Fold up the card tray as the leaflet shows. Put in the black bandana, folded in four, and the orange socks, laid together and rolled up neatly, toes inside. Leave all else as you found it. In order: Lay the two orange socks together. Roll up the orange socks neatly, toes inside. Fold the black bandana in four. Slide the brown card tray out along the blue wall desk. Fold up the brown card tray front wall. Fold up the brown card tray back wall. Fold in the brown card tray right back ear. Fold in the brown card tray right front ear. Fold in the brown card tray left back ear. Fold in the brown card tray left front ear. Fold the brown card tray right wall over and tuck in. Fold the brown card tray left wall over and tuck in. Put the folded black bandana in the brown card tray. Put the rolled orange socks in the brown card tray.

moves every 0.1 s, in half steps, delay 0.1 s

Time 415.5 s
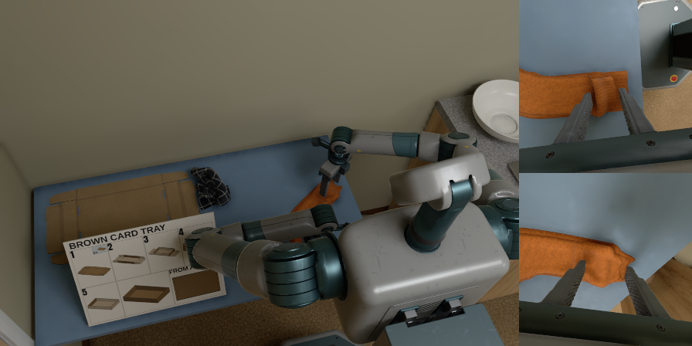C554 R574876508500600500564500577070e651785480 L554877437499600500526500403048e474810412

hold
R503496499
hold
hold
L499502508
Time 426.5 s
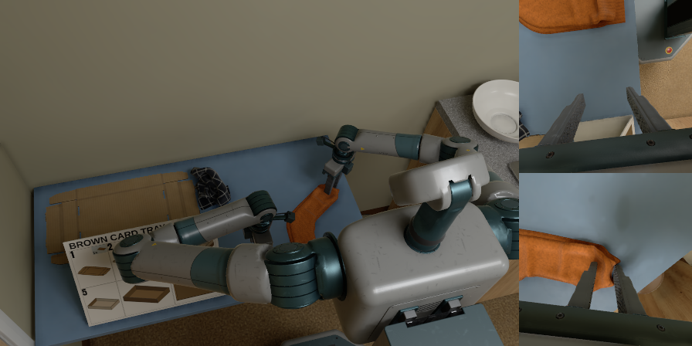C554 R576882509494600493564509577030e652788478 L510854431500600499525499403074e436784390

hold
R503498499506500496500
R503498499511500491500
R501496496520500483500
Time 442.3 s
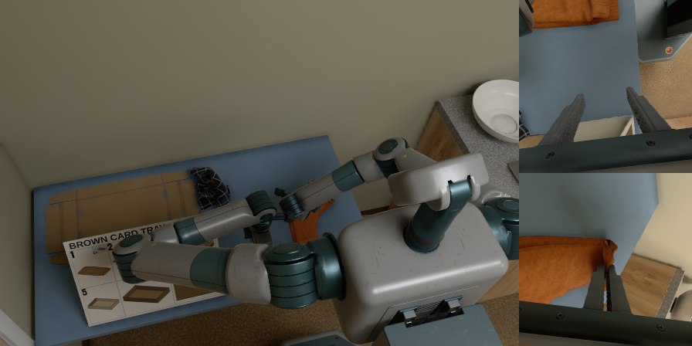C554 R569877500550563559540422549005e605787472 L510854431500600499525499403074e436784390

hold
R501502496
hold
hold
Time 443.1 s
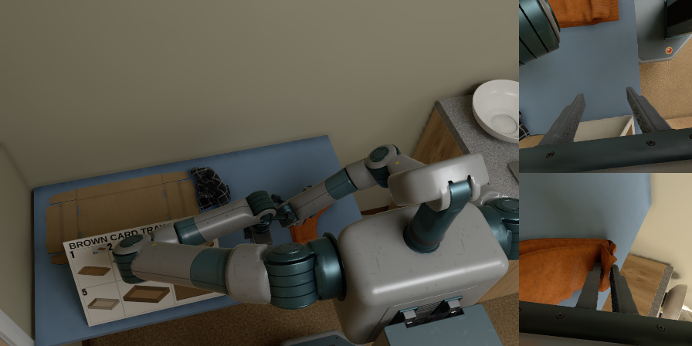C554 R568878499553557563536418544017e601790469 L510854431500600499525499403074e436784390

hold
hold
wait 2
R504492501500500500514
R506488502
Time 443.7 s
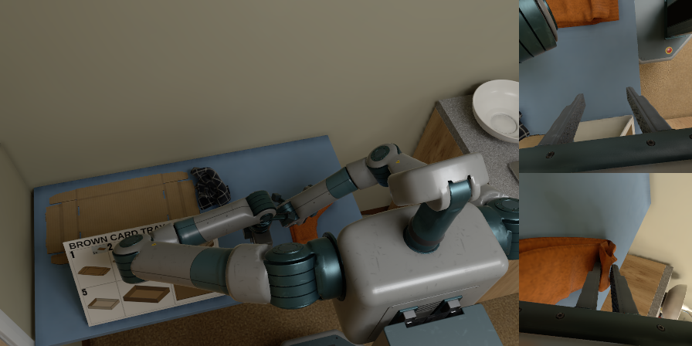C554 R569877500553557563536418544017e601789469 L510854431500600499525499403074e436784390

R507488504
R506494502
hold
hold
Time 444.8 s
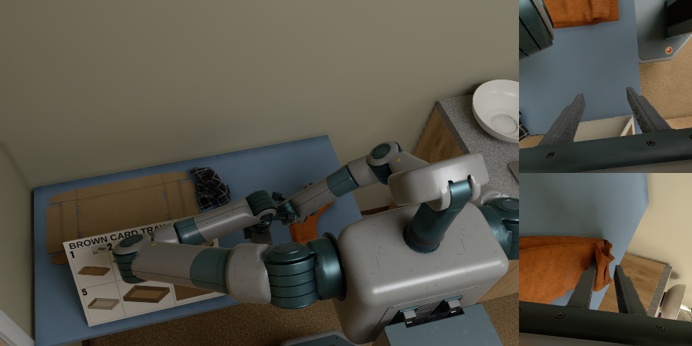C554 R568875499553557563536418544031e600787471 L510854431500600499525499403074e436784390

R486482479497500501500
R486480479494500504500
R487478481491500510500
R489476484487500513500
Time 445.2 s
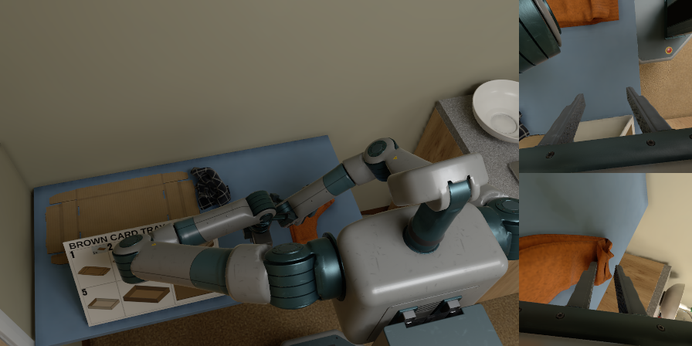C554 R566873496552558562537419545031e598785471 L510854431500600499525499403074e436784390

R495484490489500509500
hold
R501496498
hold
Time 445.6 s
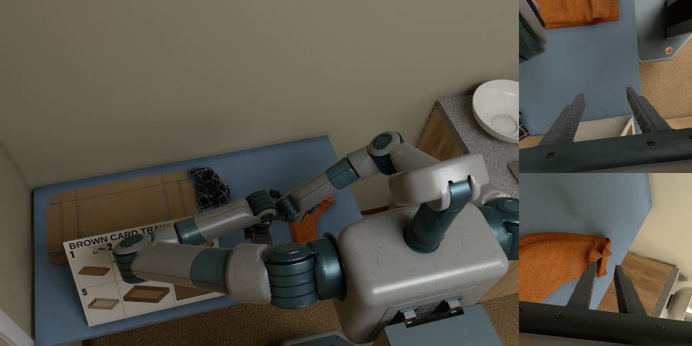C554 R564870495549565559541424550031e601781474 L510854431500600499525499403074e436784390

hold
hold
R503496499491500510533
R504492499479500518500
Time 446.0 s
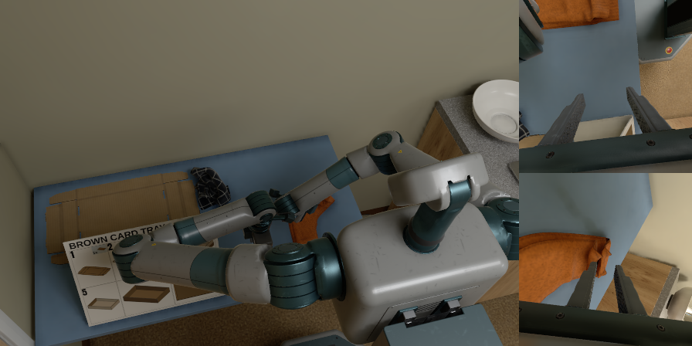C554 R564870494548566558542425551043e602781475 L510854431500600499525499403074e436784390

R506488502471502524500
R506488502470500526500
R506492502470500526500
R506494502470500526500
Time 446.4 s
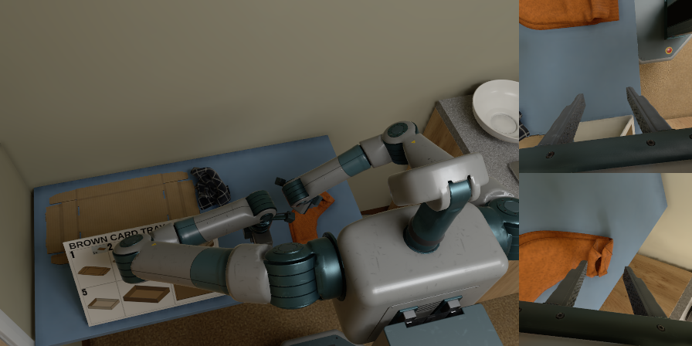C554 R565869495537581545552442563064e614776482 L510854431500600499525499403074e436784390

R506498502469500525500
R505500504470500526500
R505502504470500526500
R505502504470502526500
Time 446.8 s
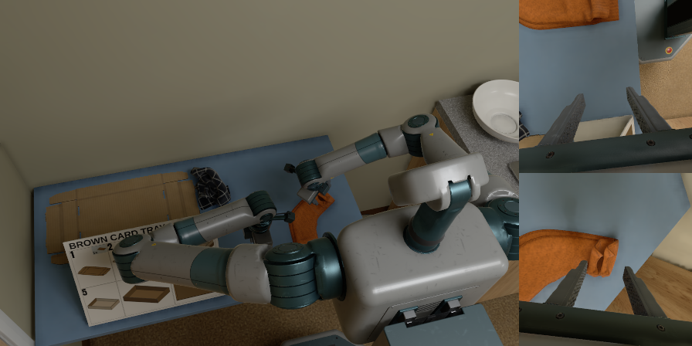C554 R565869495526591531558460571064e624774485 L510854431500600499525499403074e436784390

R507502504470502526500
R507502504470500526500
R507500504473500525500
R507498504474500523500
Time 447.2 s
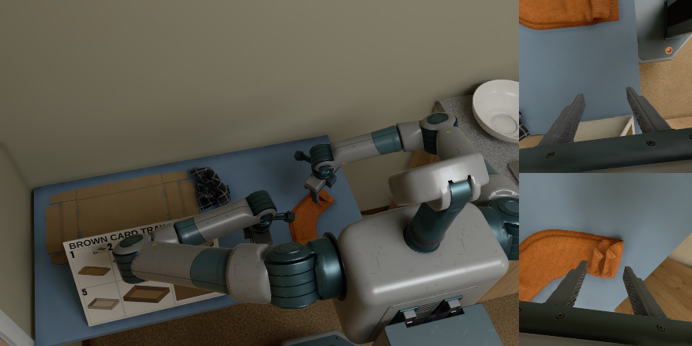C554 R566869497510599512563485576064e639773487 L510854431500600499525499403074e436784390

R507498504479500518500
R505498504482500515500
hold
hold
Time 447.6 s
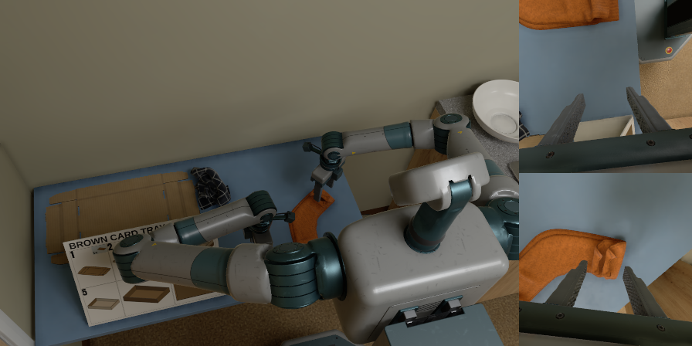C554 R567869497501600501564498577064e645773486 L510854431500600499525499403074e436784390

hold
hold
R509500505500500500530
R515500511
R525500521
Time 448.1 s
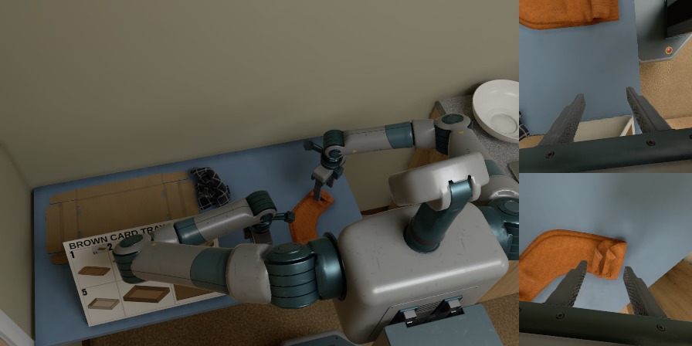C554 R567869498501600500564500577079e646774486 L510854431500600499525499403074e436784390

R529498528
R533498534
R534500537
R536502537
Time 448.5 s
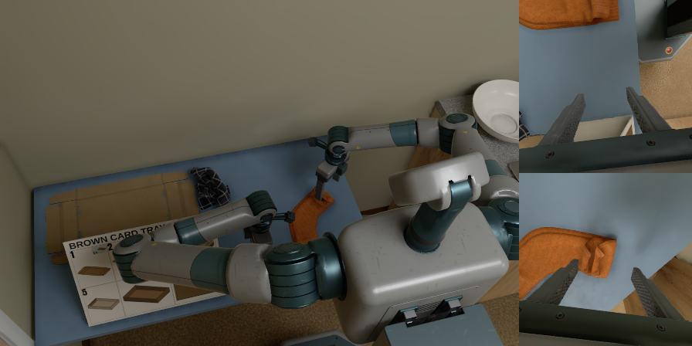C554 R571869502501600500564500577094e649773486 L510854431500600499525499403074e436784390

R536502537
R534504537
R533510534
R527522526
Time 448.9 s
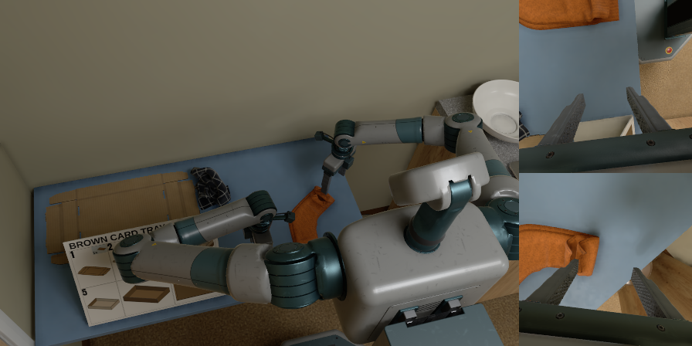C554 R578870510501600499564500577094e653772486 L510854431500600499525499403074e436784390

R520530517
R510532508
R504526501
R502516501
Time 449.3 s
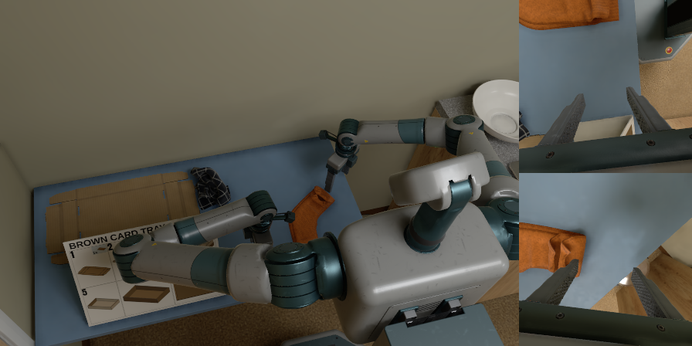C554 R581876513501600499564500577094e653775485 L510854431500600499525499403074e436784390

hold
hold
hold
R498498493
R495498490
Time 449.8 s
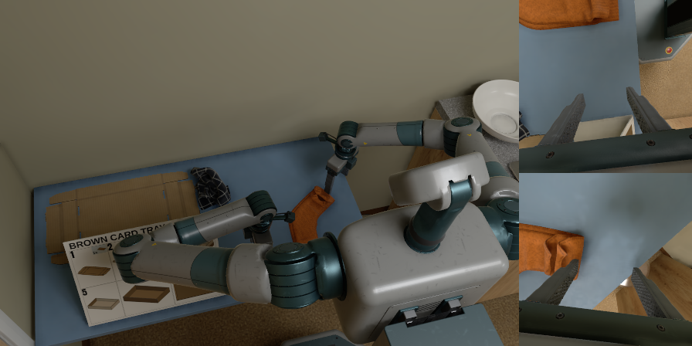C554 R581877513501600500564500577094e653775485 L510854431500600499525499403074e436784390

R490500484
R487500481
R482502477
R481502475
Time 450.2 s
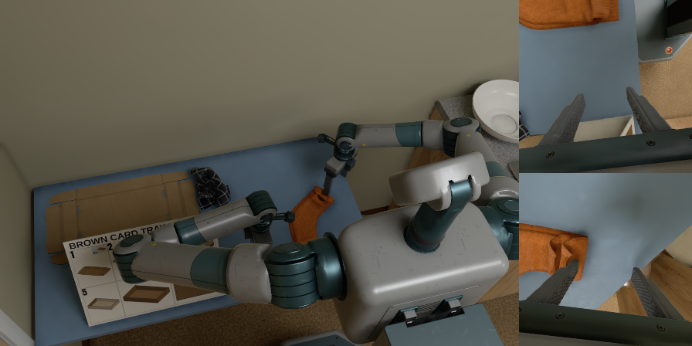C554 R579877511501600500564500577094e652776485 L510854431500600499525499403074e436784390

R482504473
R482504473
R482506473
R481506475e481504500
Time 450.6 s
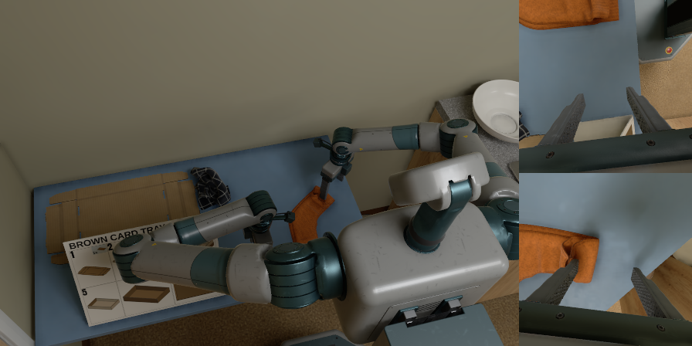C554 R576878507501600500564500577094e650777484 L510854431500600499525499403074e436784390

R481506475
R481504475
R479504474
R481504475
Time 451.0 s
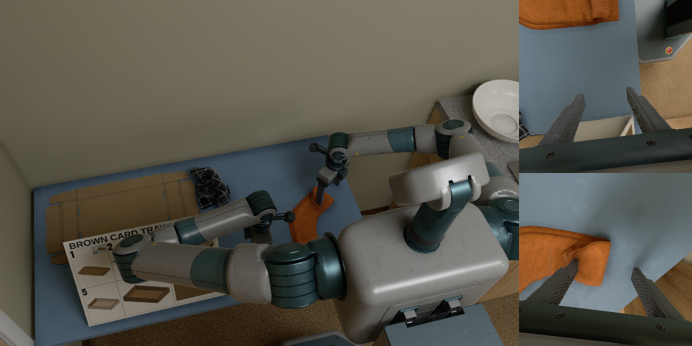C554 R572879503501600500564500577094e648778484 L510854431500600499525499403074e436784390

R481504475499500502500
R482504477
R485502480497500503500
R488500486
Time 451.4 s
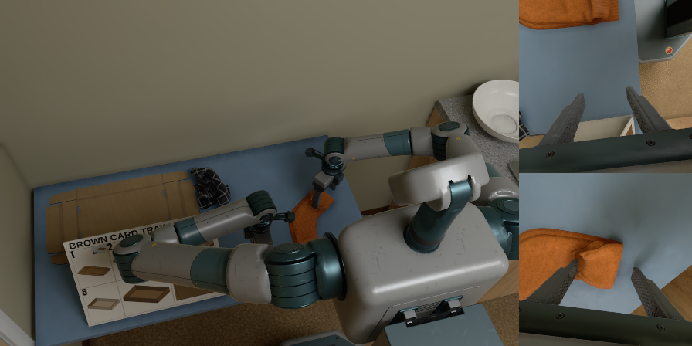C554 R569880499500600499564500577094e645779484 L510854431500600499525499403074e436784390

hold
hold
hold
hold
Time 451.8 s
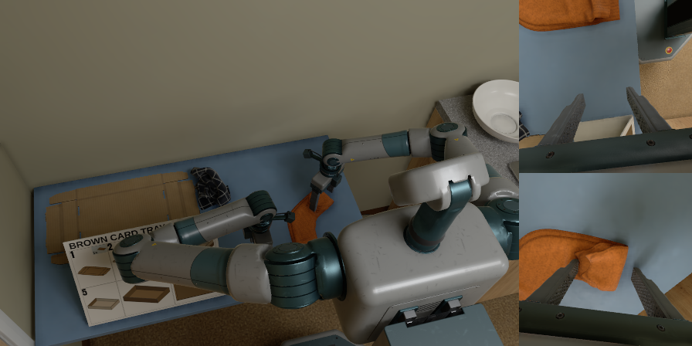C554 R567881497499600498564502577094e644780483 L510854431500600499525499403074e436784390

hold
R501502496
R500506494499500502500
R500508494497500503500
R500508494
hold
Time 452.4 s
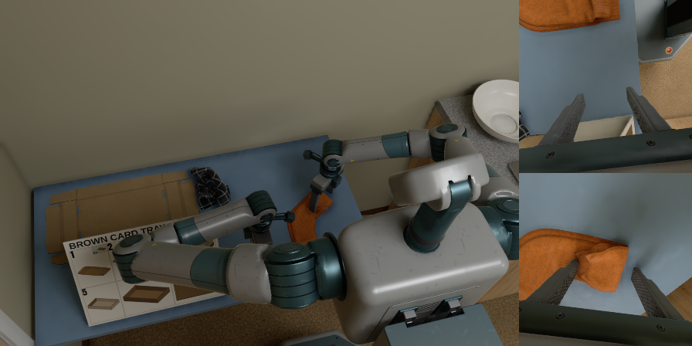C554 R566882496498600497564504577094e645781483 L510854431500600499525499403074e436784390

hold
hold
R503500499499500502490
hold
hold
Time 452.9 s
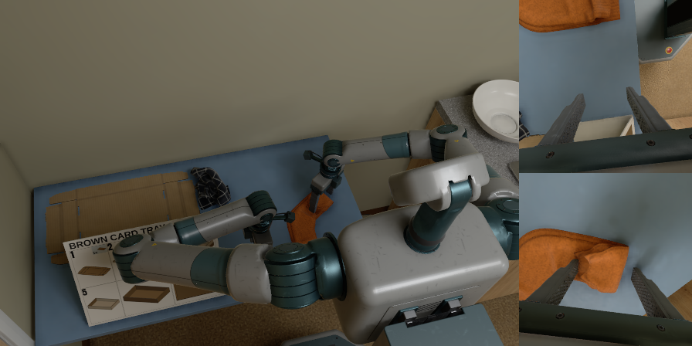C554 R566882496498600496564504577084e645781483 L510854431500600499525499403074e436784390

hold
R503500499500500500500
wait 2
R505500504500500500488
R508500507
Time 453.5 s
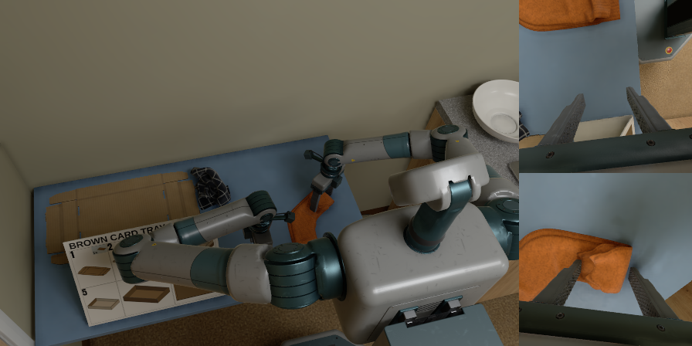C554 R566882496497600496564505577084e645781483 L510854431500600499525499403074e436784390

R508498507
hold
R504500501
hold
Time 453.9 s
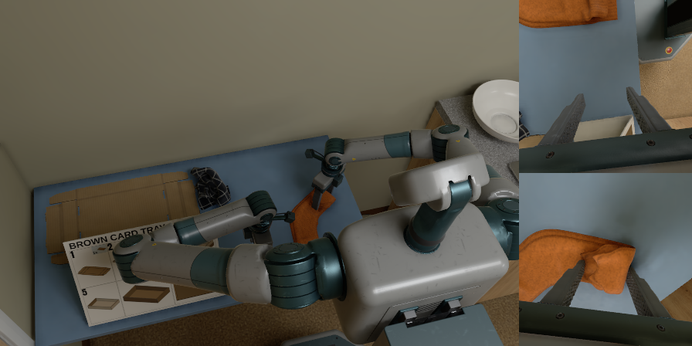C554 R567882497497600495564506577072e646781483 L510854431500600499525499403074e436784390

hold
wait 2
R505500504499500502488
R508500507
R510500508
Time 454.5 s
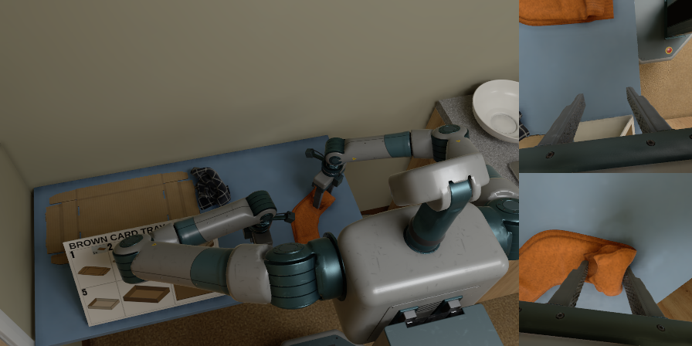C554 R568882498496600495564506577061e646781483 L510854431500600499525499403074e436784390

hold
R506500502500500500500
hold
R503500499
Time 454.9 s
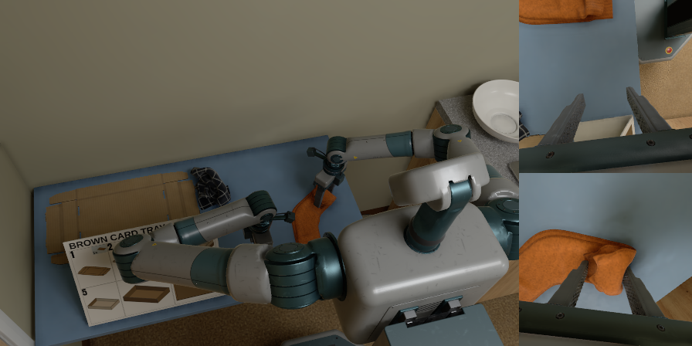C554 R568882499496600494564507577061e647781483 L510854431500600499525499403074e436784390

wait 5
R501498496509500492490
R497494495518500485500
R496492494524500478500
R497492497526500477500
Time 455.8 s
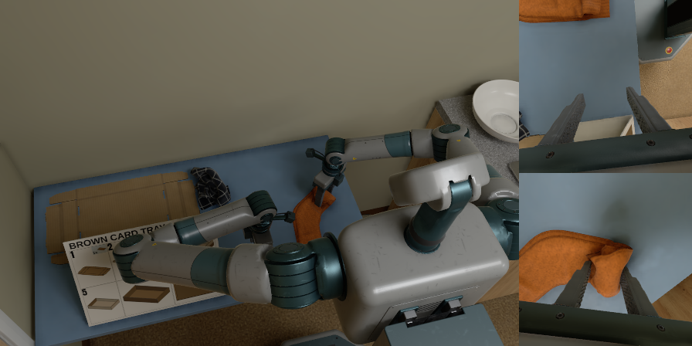C554 R568882498499600498564502577050e645780483 L510854431500600499525499403074e436784390

R499490496527500475500
R501490498526500477500
R501492498520498483500
hold
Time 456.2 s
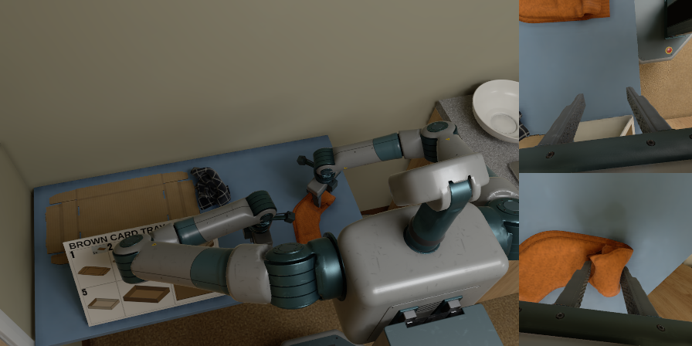C554 R568880498514598515563479575050e635779484 L510854431500600499525499403074e436784390

hold
hold
hold
R499498496511500491490
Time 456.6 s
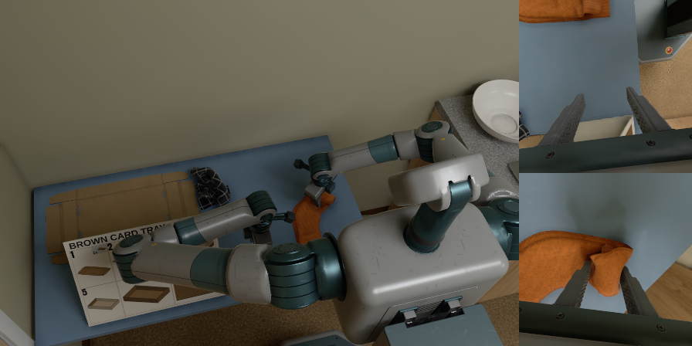C554 R568880498516597518562476575050e634779484 L510854431500600499525499403074e436784390

R496496492521500482490
R494492492529500476500
R494490494532500475500
R497490495531500475500
